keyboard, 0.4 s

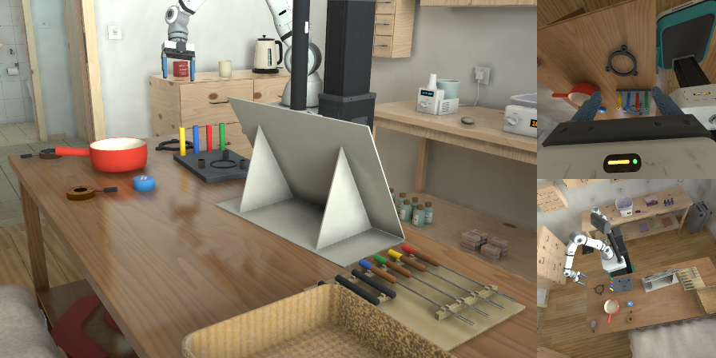R -321 215 1843, 6 90 -43, 89 14 43, 90. Base. Camera 449, 0 31 95, 100 -1 0

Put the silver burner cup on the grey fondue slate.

> a75 f19 s58 i8 q15 j8
